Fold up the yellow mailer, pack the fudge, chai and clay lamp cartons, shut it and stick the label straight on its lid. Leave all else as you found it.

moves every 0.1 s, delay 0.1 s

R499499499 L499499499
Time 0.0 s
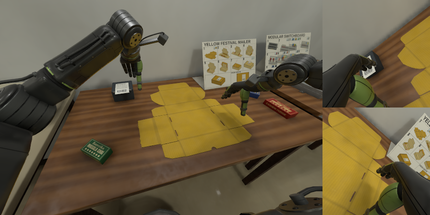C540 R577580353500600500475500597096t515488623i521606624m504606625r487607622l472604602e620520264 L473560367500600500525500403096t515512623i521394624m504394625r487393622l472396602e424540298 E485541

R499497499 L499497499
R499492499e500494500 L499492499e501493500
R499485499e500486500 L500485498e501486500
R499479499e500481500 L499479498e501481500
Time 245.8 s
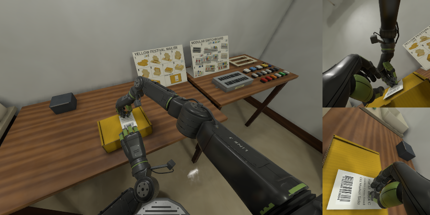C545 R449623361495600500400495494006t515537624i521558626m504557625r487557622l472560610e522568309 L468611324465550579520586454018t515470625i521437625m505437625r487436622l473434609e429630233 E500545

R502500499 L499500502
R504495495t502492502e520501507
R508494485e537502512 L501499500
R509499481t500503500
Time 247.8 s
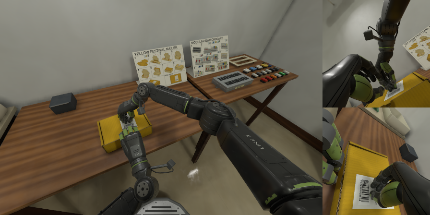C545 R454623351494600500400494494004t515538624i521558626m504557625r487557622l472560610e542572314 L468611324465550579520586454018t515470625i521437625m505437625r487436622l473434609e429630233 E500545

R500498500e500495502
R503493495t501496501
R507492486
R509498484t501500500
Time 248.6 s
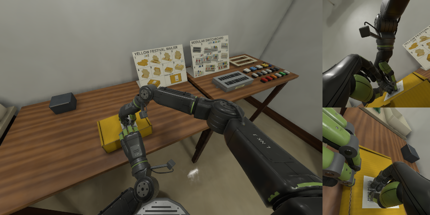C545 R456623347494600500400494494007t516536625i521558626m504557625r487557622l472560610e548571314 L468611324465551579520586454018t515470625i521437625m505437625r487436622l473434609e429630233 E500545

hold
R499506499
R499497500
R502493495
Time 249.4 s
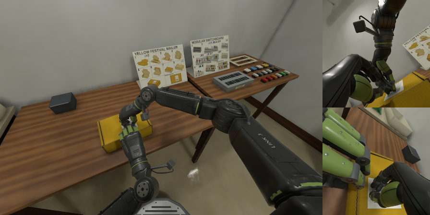C545 R459623342495600500400495494006t515536625i521558626m504557625r487557622l472560610e553571314 L468611324465551579520586454018t515470625i521437625m505437625r487436622l473434609e429630233 E500545

R500510500
R500509499
hold
R499505499t500499500
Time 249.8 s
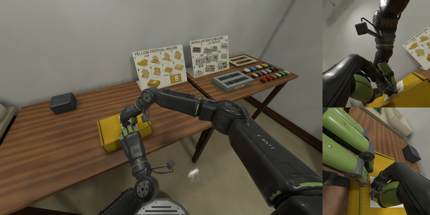C545 R459623342495600500400495495006t515537624i521558626m504557625r487557622l472560610e552572314 L468611324465550579520586454018t515470625i521437625m505437625r487436622l473434609e429630233 E500545

R499496500
R499492500
R500492499
hold
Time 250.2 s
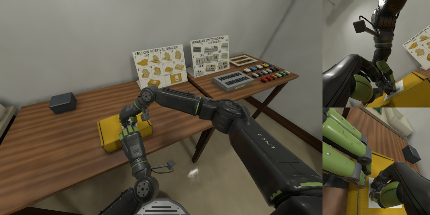C545 R459622342495600500400495494006t515536624i521558626m504557625r487557622l472560610e553571314 L468611324465551579521586454018t515470625i521437625m505437625r487436622l473434609e430630232 E500545

hold
hold
R500482500t500488500i500512500m500512500r500512500l500508500 L482494510501503500500t500511499i500488500m499488500r500489500l500488500
R503467498t500476500i500523500m500522500r500519500l500518501 L463488520501505500500t500523499i500476500m500480500r500478500l499477500
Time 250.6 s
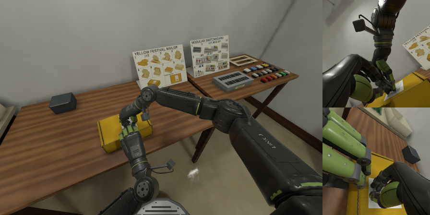C545 R459619342495600500400495494011t515534624i521560626m504559625r487560622l472562610e553570314 L465610326466550580520586454022t515472625i521435625m504435625r487434622l473432609e426630233 E500545

R518468492t500466500i500533500m500534500r500534500l500528499 L455485524500506500500t500533500i500466500m500472501r500469500l497471497
R535478485t501464499i500536499m500537500r500534501l499533494 L456485523500506500500t500530500i500471500m500469501r501473500l500478495e453483513
R545482479t501473498i502526497m500528500l500522494 L454485525500504500500t500522498i499481499m499467501r501481499l501485493e451478513
R501500499500500500500t500495500i507494503m501493500r500494499l501497500 L503499498500500500500i493480497m498470501r500490499l501491495e502501500
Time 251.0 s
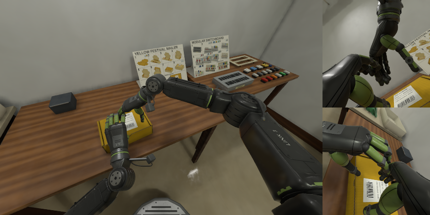C545 R467606341496600498400496500096t515493624i514618618m502602626r487599623l471598606e561563315 L454604332476548584511588453087t515508624i538410627m504401627r488400622l472401605e408623235 E500545

R495506500t500518500i506462508m502481500r500484498l501487503 L505502499i482478494m500489498r500493499
Ri508456507 L504500499498496497500i481479493m500499500l500498499
Ri504466500m500493499 Li484482492m500502500
Ri502479495m500498499 L498496500i487483492m502504501
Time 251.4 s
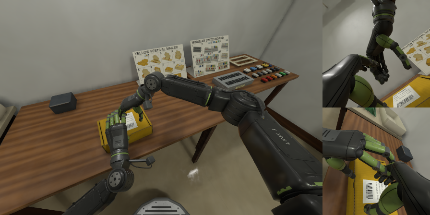C545 R464606341495600499400495500056t515510624i522581625m504582626r487583621l472585609e560563315 L456606331476549584511587452096t515512623i526399626m502390625r488393621l472396602e411624235 E500545

Li487484492m502505501
Li486483491m503506501
Ri500493500 Li485483491m504507501
Li484483490m504508501
Ri499495501m501503500 Li484483490m505508501
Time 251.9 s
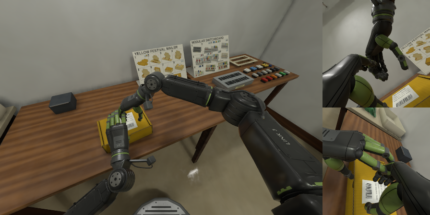C545 R464606341495600499400495500051t515511624i523576623m503579625r487583621l472585609e559563315 L456606331476550583511587451096t515512623i523396625m501391624r488393621l472396602e411625235 E500545

Ri499496502m501504501 Li484483490m505508502
Ri499496502 Li484484490m506508502
Ri498496502m502504500 Lm506509502
Rm502504500 Li483483489
Ri497493501 Lm507510502
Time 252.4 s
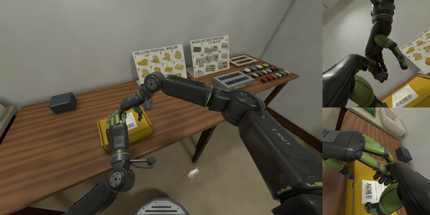C545 R464606341495600499400495500056t515511624i522584626m503581626r487583621l472585609e559563315 L456606331476550583511587451096t515512623i523396625m501391624r488393621l472396602e411625235 E500545

Li482483489
Rm503505499 Lm508511503
Ri498489500
Li481482488
Ri498488500 Lm509512502
Rm504506500 Li480481487
Ri498488500 Lm510513502
Li479481487
Rm504506500
Ri498488500m504507500 Li478481486m510514502
hold
Ri498487500 Li478480486m511515503
hold
Li477480486
Lm511516502
Li477479485
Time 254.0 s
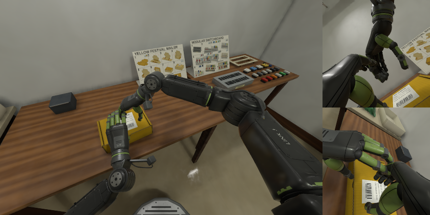C545 R464606341495600499400495500056t515511624i521582625m504582626r487583621l472585609e559563315 L456606331475550583511587451096t515512623i525396625m503392625r488393621l472396602e411625235 E500545

Rm504506499 Lm510516502
Li477479485
hold
R505506500t500492500i499502501m503510499r500508500l501504500 L496495500
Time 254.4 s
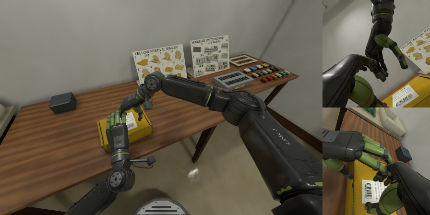C545 R464606341495600499400495500056t515511624i520578626m505586625r487583621l472585609e559563315 L456606331475550583511587451096t515512623i526394624m505393625r488393621l472396602e411625235 E500545

R503506504t500481500i498517502m504523498r500520500l500513497 L497495498i477481486m508515502
R500506510t500478499i498525499m503527497r500522500l500516495 L499494495
R497505519i498521496m503525496 L502493492
R500502528i497513495m502516497l500508496 L504490489
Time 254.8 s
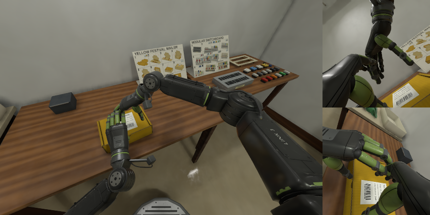C545 R462606343495600500400495496096t515491624i522599626m508610623r487603622l472599605e558564315 L455607331475552582512585450096t515512623i526393624m505392626r488393621l472396602e411625235 E500545

R514496536i495510495m497497502 L505487486i477483487m508518501
R528491542i494510496m495489504 L505485484m509521501
R535488529i498505498m496488504 L503491490i491500498m503504499
R537486520i502500500e517491500 Li502510505m499490499
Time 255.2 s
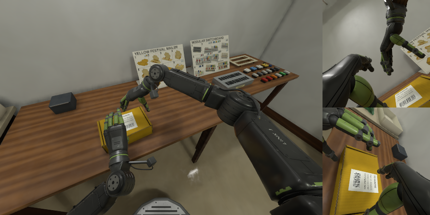C545 R471603357494600500400494497096t515488623i519608623m504609625r487606621l472604602e557563315 L456603328475551582514586451096t515513623i515381617m507407627r488393621l472396602e413625234 E500545

R542487516i502498501m500497500 Li505512506m497487499
R544488514 Li504510505m497488499
R545488512 Li504503501m497495499
R545488512 Li503499500m499498499
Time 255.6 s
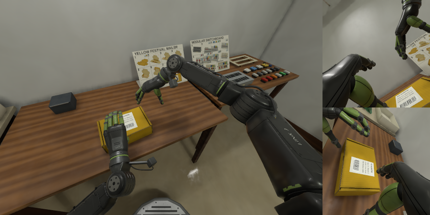C545 R487599363494600500400494498096t515488623i521606624m504606625r487606621l472604602e565561315 L456603328475550583514587452096t515512623i519395624m504395626r488393621l472396602e412625234 E500545

R544488512
R539490510
R522493505
Li499500500m501500500
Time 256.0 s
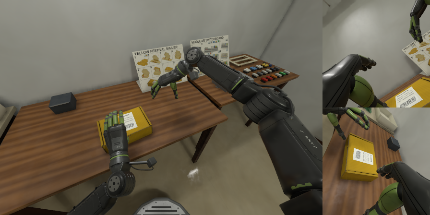C545 R504594368494600500400494498096t515488623i521606624m504606625r487606621l472604602e574559313 L456603328475550583514587452096t515512623i522394624m503393625r488393621l472396602e412625234 E500545

R499499499
hold
hold
hold
L501498498
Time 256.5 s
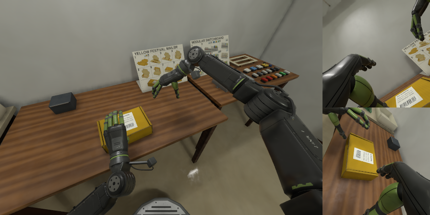C545 R505594368494600499400494498096t515488623i521606624m504606625r487606621l472604602e575559313 L456603328475550583514587452096t515512623i521394624m504393625r488393621l472396602e412625234 E500545

L501498497
hold
hold
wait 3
B499499500
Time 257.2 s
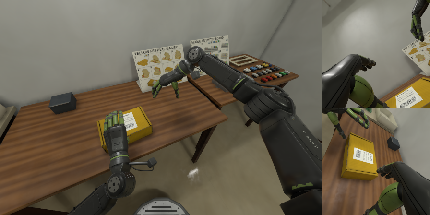C545 R504594368494600499400494498096t515488623i521606624m504606625r487606621l472604602e575559313 L456602327475550583514587452096t515512623i521394624m504393625r488393621l472396602e413625233 E500545

B491495500
B478488500
B464481500
B455477499
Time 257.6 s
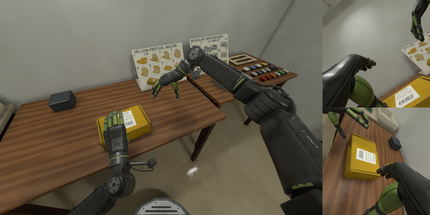C545 R505595367495600499400495498096t515488623i521606624m504606625r487606621l472604602e577559310 L457603326475550583514586452096t515512623i521394624m504393625r488393621l472396602e414625231 E500545

B453475499
B457477500
B467482500
B480489500
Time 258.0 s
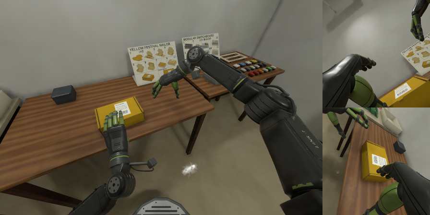C545 R504594369494600500400494498096t515488623i521606624m504606625r487606621l472604602e573559315 L456602328475549583514587452096t515512623i521394624m504393625r488393621l472396602e411625236 E500545

hold
hold
hold
hold
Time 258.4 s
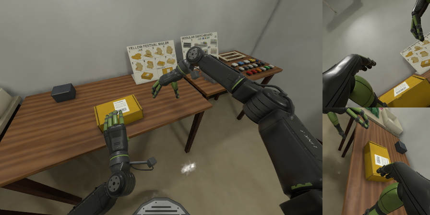C545 R504594368494600499400494498096t515488623i521606624m504606625r487606621l472604602e574559312 L456603328475550583514587452096t515512623i521394624m504393625r488393621l472396602e413625233 E500545

hold
hold
hold
hold
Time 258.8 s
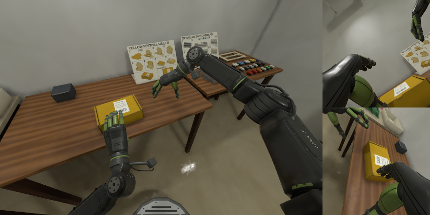C545 R505594368494600500400494498096t515488623i521606624m504606625r487606621l472604602e575559313 L456602327475550583514587452096t515512623i521394624m504393625r488393621l472396602e412625234 E500545

hold
hold
hold
hold
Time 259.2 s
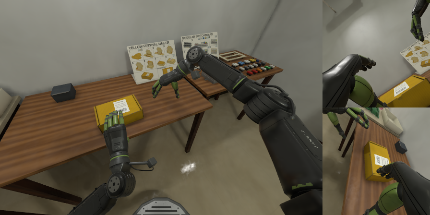C545 R504594368494600499400494498096t515488623i521606624m504606625r487606621l472604602e575559313 L456602327475550583514587452096t515512623i521394624m504393625r488393621l472396602e413625233 E500545

hold
hold
hold
hold
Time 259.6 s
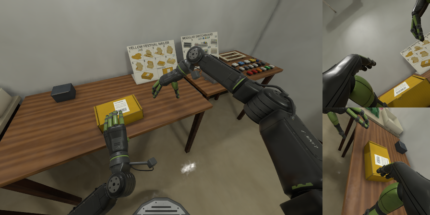C545 R505594368494600499400494498096t515488623i521606624m504606625r487606621l472604602e575559313 L456602327475550583514587452096t515512623i521394624m504393625r488393621l472396602e413625233 E500545

hold
hold
hold
hold
